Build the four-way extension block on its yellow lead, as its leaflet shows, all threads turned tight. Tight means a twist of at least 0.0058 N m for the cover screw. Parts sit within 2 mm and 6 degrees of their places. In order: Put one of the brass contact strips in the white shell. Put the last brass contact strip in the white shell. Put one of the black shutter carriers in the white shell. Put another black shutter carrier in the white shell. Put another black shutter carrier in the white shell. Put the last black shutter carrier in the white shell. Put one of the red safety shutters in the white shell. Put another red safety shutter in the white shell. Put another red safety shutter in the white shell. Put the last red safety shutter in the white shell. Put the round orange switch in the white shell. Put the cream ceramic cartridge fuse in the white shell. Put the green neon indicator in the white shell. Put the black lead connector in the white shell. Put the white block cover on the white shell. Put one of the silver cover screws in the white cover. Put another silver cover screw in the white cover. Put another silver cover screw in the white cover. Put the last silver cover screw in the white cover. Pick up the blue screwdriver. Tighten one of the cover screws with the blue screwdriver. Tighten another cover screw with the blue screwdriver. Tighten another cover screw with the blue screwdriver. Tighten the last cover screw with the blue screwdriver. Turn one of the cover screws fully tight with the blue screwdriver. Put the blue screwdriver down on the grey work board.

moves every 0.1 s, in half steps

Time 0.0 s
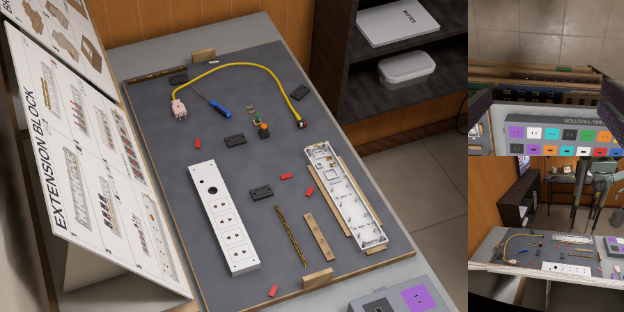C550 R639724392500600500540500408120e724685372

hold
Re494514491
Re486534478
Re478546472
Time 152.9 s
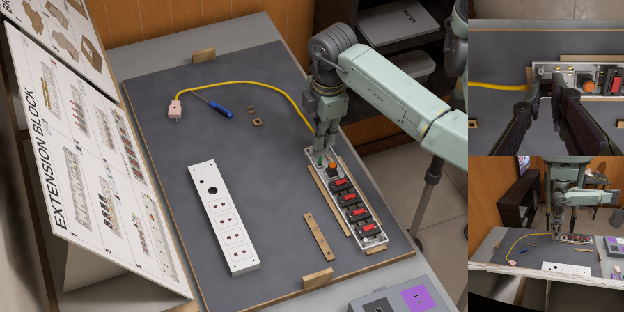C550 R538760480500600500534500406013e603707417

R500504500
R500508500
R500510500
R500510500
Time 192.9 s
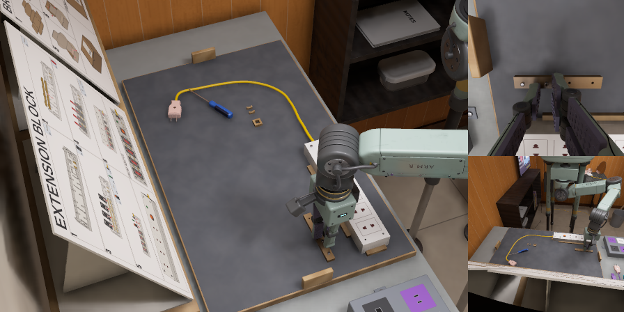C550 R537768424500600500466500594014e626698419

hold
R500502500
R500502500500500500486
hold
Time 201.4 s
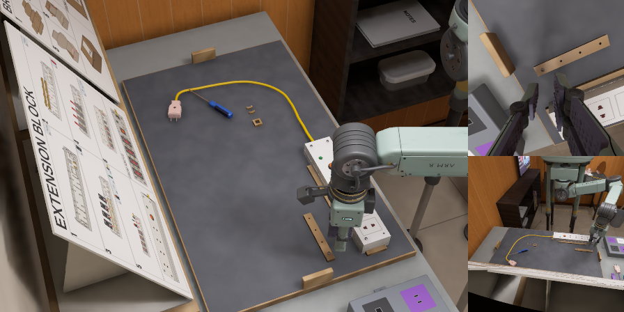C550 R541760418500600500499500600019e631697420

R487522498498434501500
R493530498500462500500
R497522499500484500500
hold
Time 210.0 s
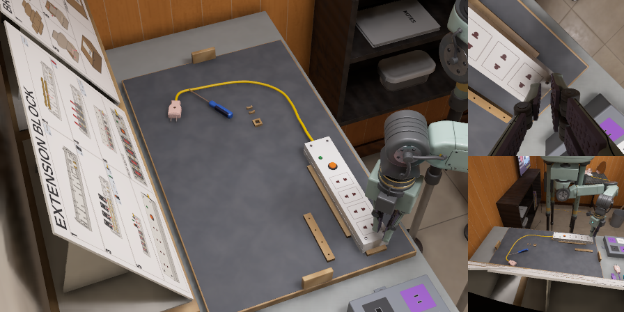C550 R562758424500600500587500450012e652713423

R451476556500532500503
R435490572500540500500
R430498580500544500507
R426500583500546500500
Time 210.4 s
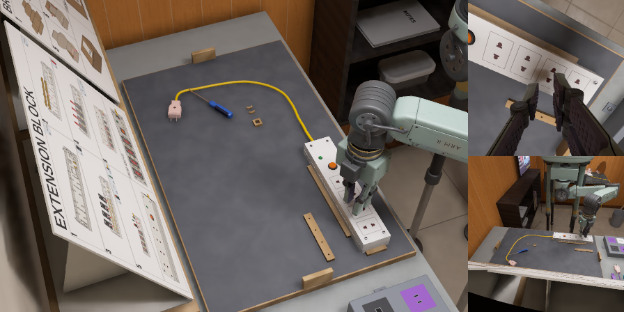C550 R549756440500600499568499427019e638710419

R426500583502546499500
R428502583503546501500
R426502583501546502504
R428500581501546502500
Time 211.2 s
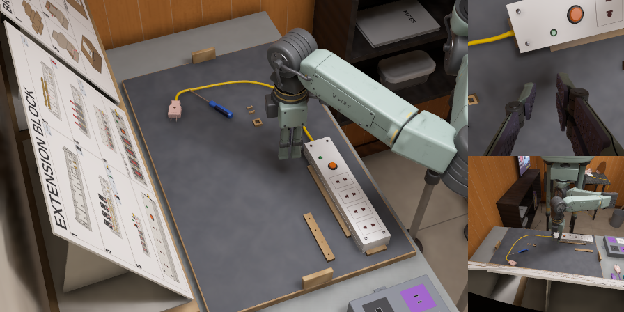C550 R518757475501600499508499400026e592708420

R428500581501546502500
R426500583501546502500
R426502583500548500506
R428502583500546500500
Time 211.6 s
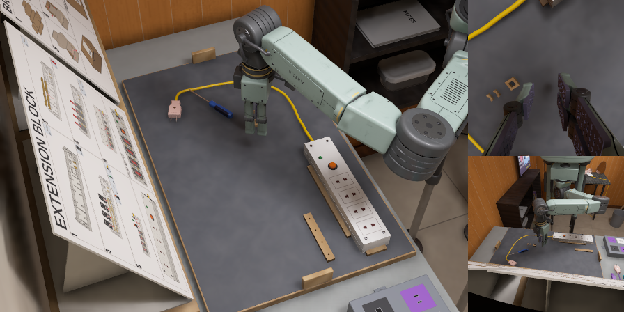C550 R503757492501600499474499403032e570708429

R426500583503546501500
R426500583503546501500
R428504581501546502500
R435514572501540502500
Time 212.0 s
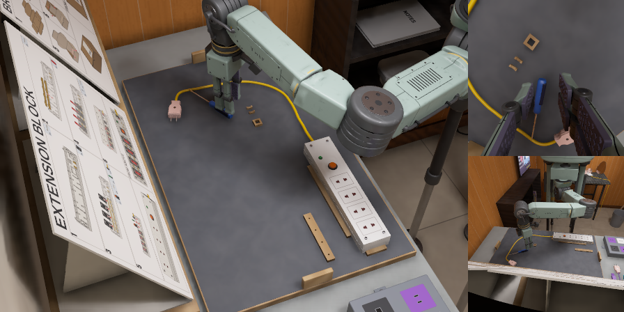C550 R488757509501600500444500417032e552709443

R445524562501536502500
R468534536501522502500
R485536513
R497524499
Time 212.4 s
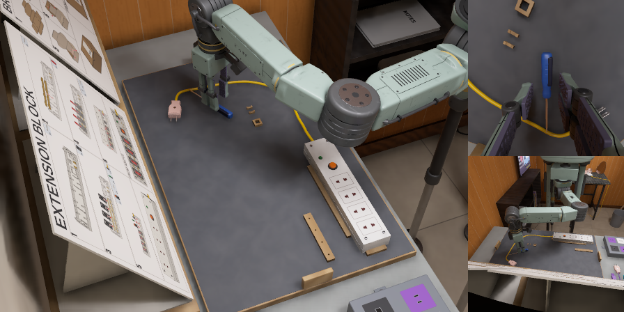C550 R482764516501600500433500425032e544712451

hold
hold
hold
R499512498
R500524500
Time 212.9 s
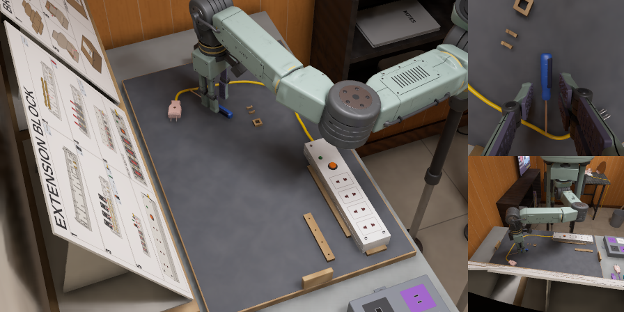C550 R482765516500600500434500425032e544713451

R500530500
R500526500
R500518500
hold
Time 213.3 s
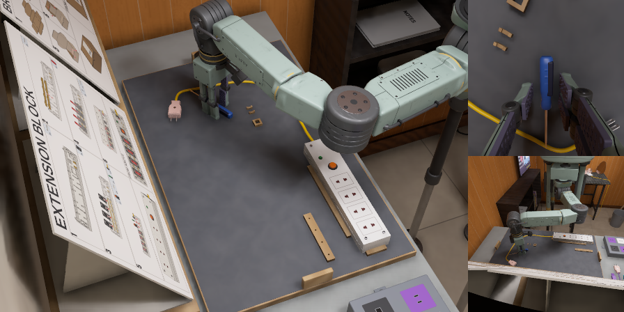C550 R482770516500600500434500425032e544716451

hold
R500500500500500500481
hold
hold
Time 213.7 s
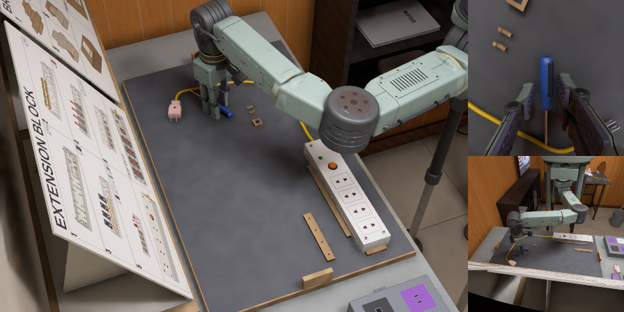C550 R482770516500600500434500425025e544716451

hold
hold
R500500500500500500497
hold
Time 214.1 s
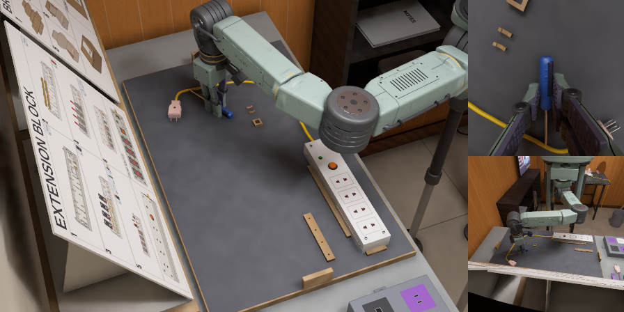C550 R482770516500600500434500425015e544716451

hold
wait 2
R500480500
R501460497500498500500
R507444489497486499500
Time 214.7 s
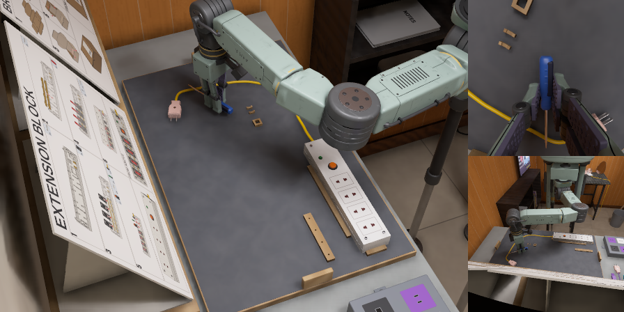C550 R483765516500600500435500424015e545714451

R515444476496470493500
R525456462494452489500
R533476453493440485500
R538486449492434482500e527468479
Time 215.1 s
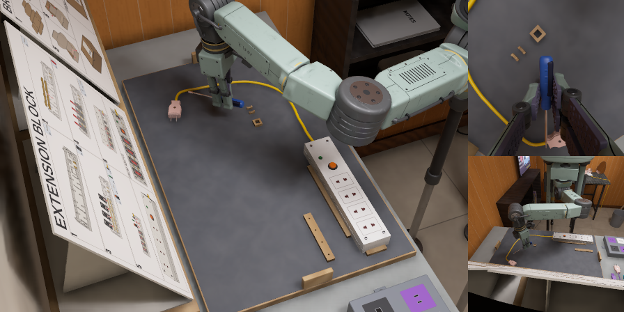C550 R488757508509600497466500406015e547708448

R538488449494432481500e529458480
R536488450498432482500e534468474
R538488449500432481500e536484469
R536488450502432480500e541496463
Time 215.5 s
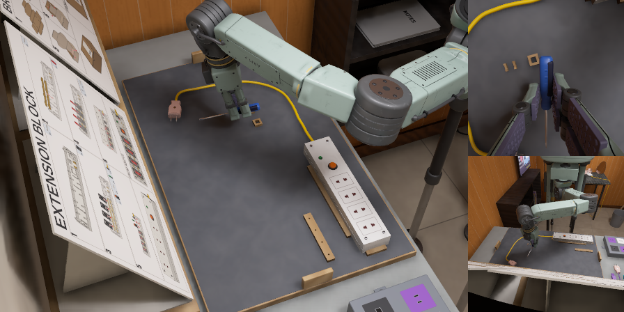C550 R496755497522597503514500401015e554702443

R536488450504432482500e544494462
R536488450507432483500e551498458
R537488452507434483500
R535488453510434484500
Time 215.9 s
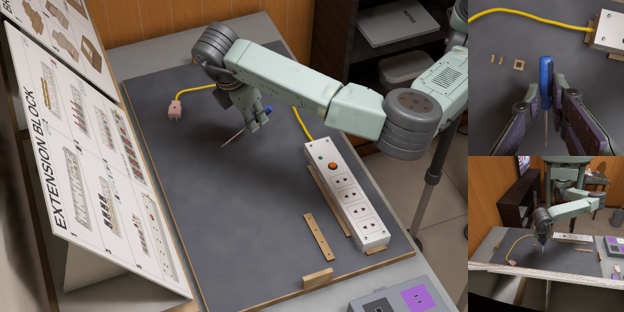C550 R504752487528594521559500420015e565701434

R533488453513434487500
R534488451515434489500
R534486451515432489500
R534486451516432491500e601498460
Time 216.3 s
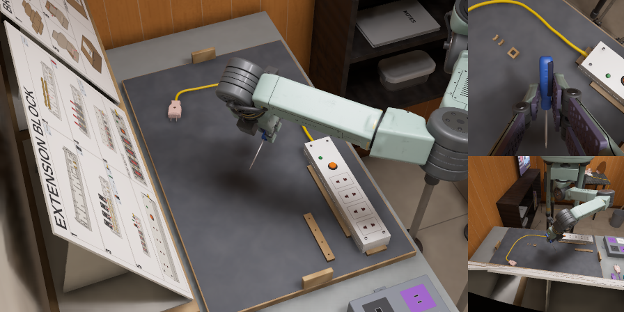C550 R511750477520588542590500457015e582703424

R534488451516432492500e608510462
R532488451517434494500e609526466
R532488449518432498500e618522474
R532488449519434500500
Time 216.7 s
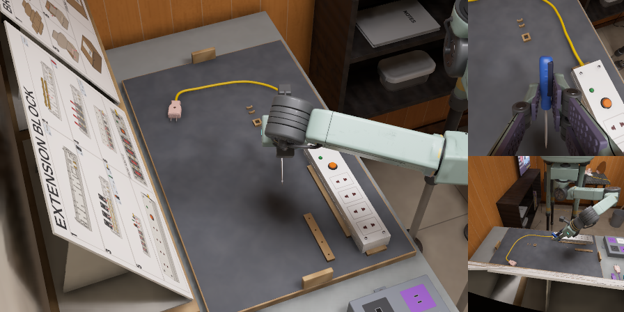C550 R517747466497582557600500505015e605706417

R531492454517438501500
R523514463513454502500
R517538473507472502500
R510550480
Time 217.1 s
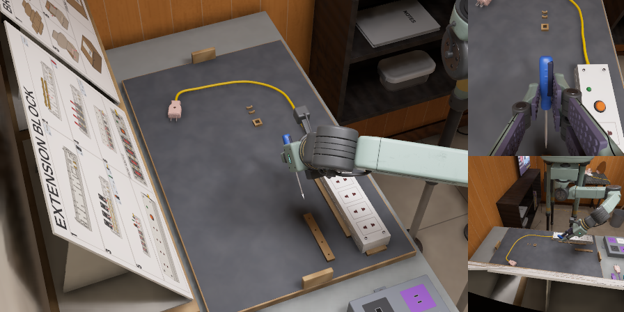C550 R522751459478577560594500534015e625710416

R507546483500496500500
R505534484500500500500
R507522483
R506506485495500497500
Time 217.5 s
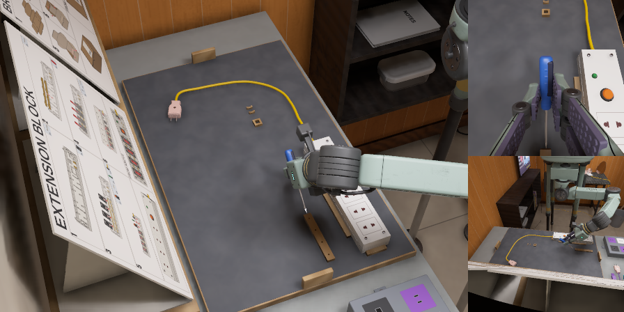C550 R523758456478577560594500534015e627714416

R503494491491500497500
R503488491484500495500
R504486488481500494500
R504486488480500492500
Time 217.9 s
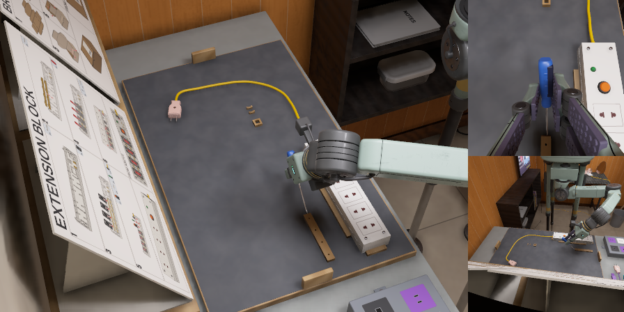C550 R524755454481584551594500535015e626708417

R506486485480500492500e490448509
R506486485479500492500
R506488485479500492500
R506490485479500492500
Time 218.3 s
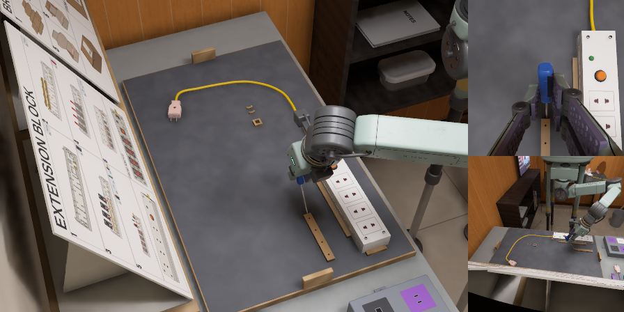C550 R525753451486591539594500535015e624698419

R505490484480500492500
R505492484480500492500e490476508
R505492484481500494500e487500500
R505494484479500494500e489506497
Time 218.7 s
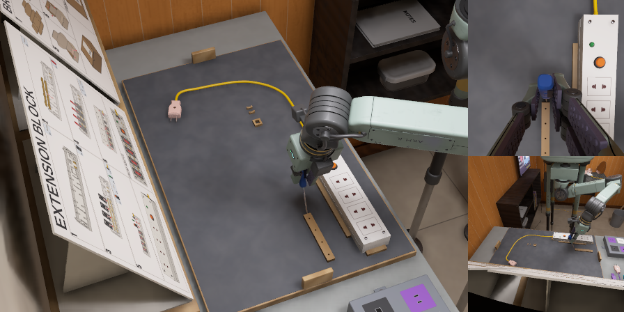C550 R526751448490596525594500535015e622693420

R505494484479500492500e488492502
R507496483479500492500e486492502
R507498483480500492500e485502499
R507498483480500492500e485496501
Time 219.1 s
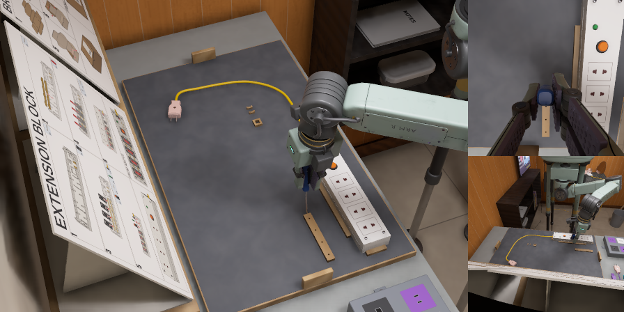C550 R527749444496599511594500535015e619693420

R505500484480500492500e483500499
R504500488483500493500e485504499
R503502491488500496490e489508497
R502502493e494502500
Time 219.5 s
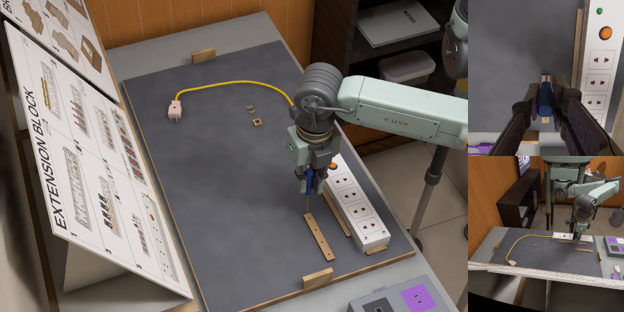C550 R528749442500600501594500535015e616694420

R501502496497500499500e497500499
hold
hold
hold
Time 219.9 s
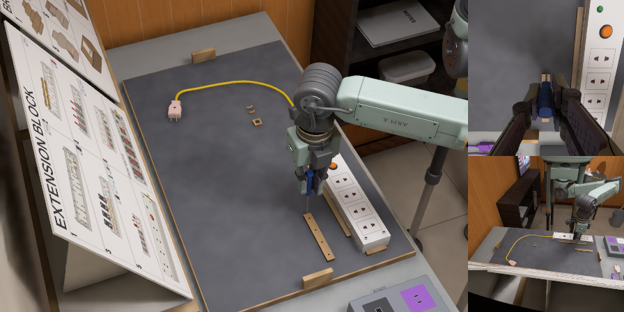C550 R528749442500600501594500535014e616694420

R500484500
R502466499498496501500
R507446496498476501500
R512438492500448500500e514476510
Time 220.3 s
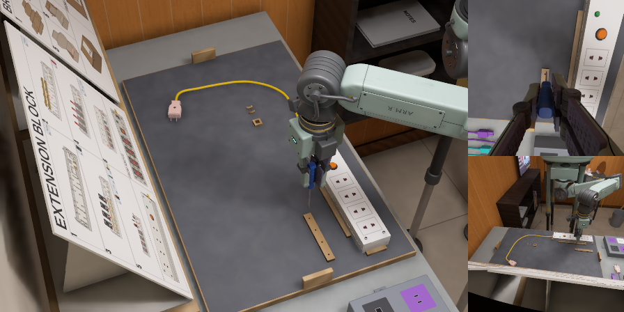C550 R529741441500600500589500545014e617690421

R518452485500420500500e519488506
R523470482500400500500e528486508
R527484480500392500500e531494505
R527490480501390502500e533496504
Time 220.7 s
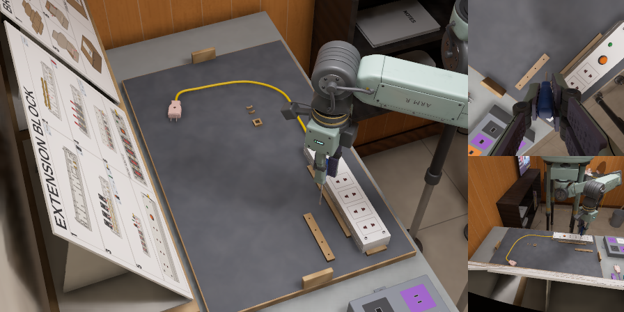C550 R534735437499600500537501593014e622688423

R525494481501390502500e530504501
R525494481500390500500e527498504
R527494480500386500500e528502503
R527494479500388500500e526506502
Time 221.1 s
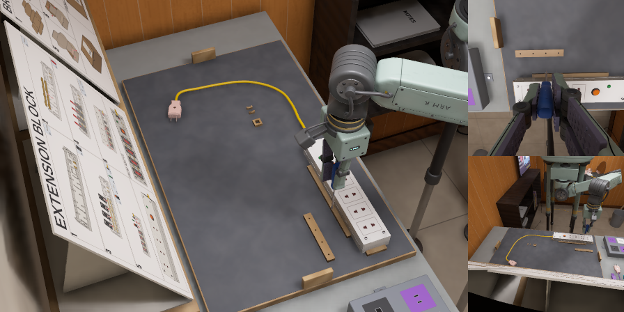C550 R540734433499600499459500591014e628688423

R527494479498390501500e526504502
R527494479498388501500e525502504
R527492480498388501500e525496506
R525492481500390500500e521498506
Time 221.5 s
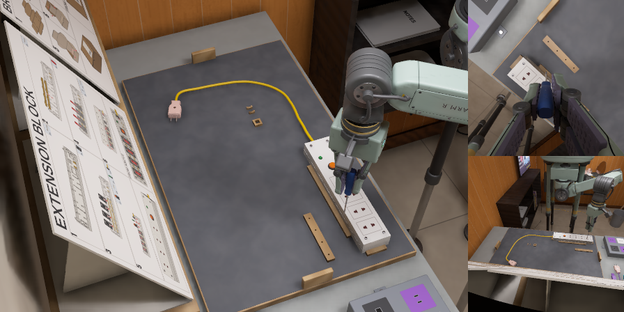C550 R545732429500600498406500535014e634688424

R527492480499388498500e521496506
R527494480499388498500e517508501
R527494480497386499500e521498506
R527496479497388499500e521500506
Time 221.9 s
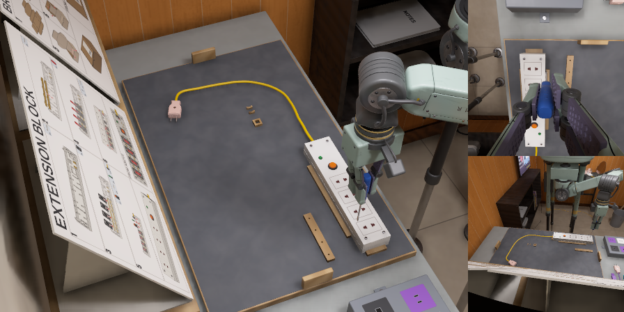C550 R551731424502600497411501455014e638688425

R525498481499394498500e520496508
R522508484500406500500e518504504
R515520489500432500500e515508501
R508530493500464500500e509512497
